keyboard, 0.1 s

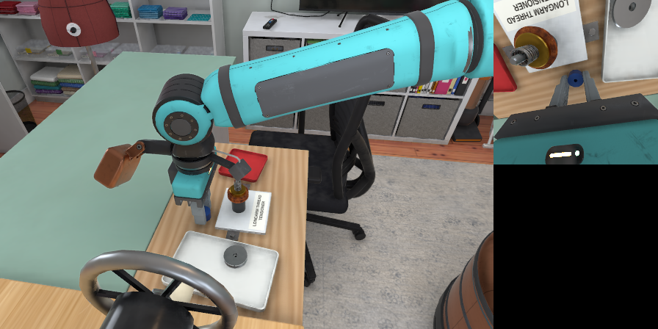R -94 474 418, 0 100 0, -16 0 -99, 27. Camera 1242, -1 65 76, 100 2 0

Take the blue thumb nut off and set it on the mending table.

> x27
